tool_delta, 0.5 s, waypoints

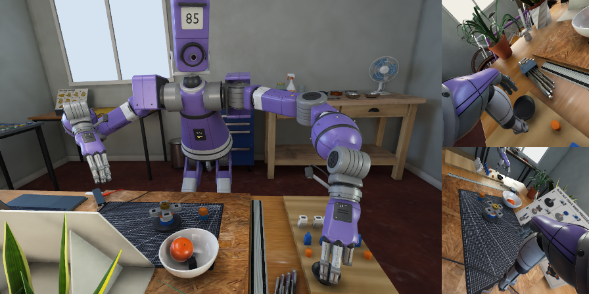R -408 308 711, -1 100 0, 63 1 -77, 96, tips 15 -12 123, 21 106 124, 4 106 125, -13 107 122. L 221 412 411, 0 100 0, 43 0 90, 72, tips 15 -3 125, 24 -91 126, 6 -90 125, -10 -41 66. Base. Camera 479, -1 32 95, 100 4 0

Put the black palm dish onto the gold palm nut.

R500500500t500500500i500500500m500500500r500500500 L503499526499500499501t500500500i500500500m500500500r500500499 B500500500
